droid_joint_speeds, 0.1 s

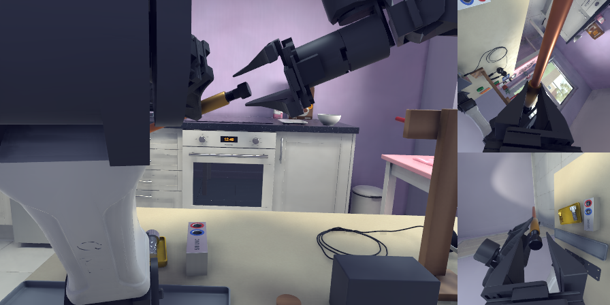R joints 63 6 93 15 79 -108, 307 174 297, 23 89 -40, 11 -43 -90, 46. L joints -15 -40 122 51 37 -91, 320 258 259, 64 -65 -41, 64 16 75, 21. Camera -198 197 288, 98 0 -19, 1 -100 3

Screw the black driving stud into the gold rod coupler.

[0.00, -0.01, 0.06, 0.00, 0.06, -0.06, 0.83, -0.01, 0.00, 0.00, -0.05, 0.00, 0.02, 0.85]
